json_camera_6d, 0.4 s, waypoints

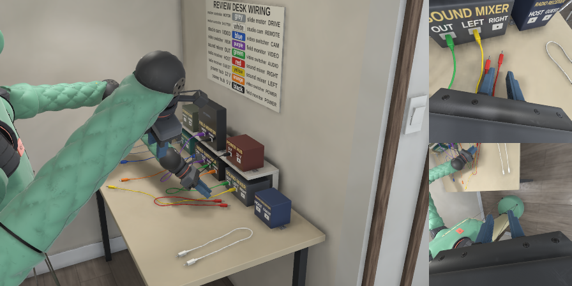R -124 6 881, -14 59 79, 52 73 -45, 30. L -27 203 1657, 71 67 21, -9 39 -92, 25. Base. Camera 890, -1 -92 -39
{"right": {"position": [-0.124, 0.006, 0.881], "rotation": [0.844, -0.347, 0.408, 0.517, 0.727, -0.451], "gripper": 0.030}, "left": {"position": [-0.027, 0.203, 1.657], "rotation": [0.697, -0.634, -0.335, -0.089, 0.388, -0.917], "gripper": 0.025}, "base": [0.000, 0.000, 0.000]}

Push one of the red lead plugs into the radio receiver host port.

{"right": {"position": [-0.123, 0.006, 0.881], "rotation": [0.844, -0.347, 0.408, 0.517, 0.727, -0.451], "gripper": 0.030}, "left": {"position": [0.031, 0.239, 1.667], "rotation": [0.692, -0.630, -0.352, -0.114, 0.387, -0.915], "gripper": 0.025}, "base": [0.000, 0.000, 0.001]}
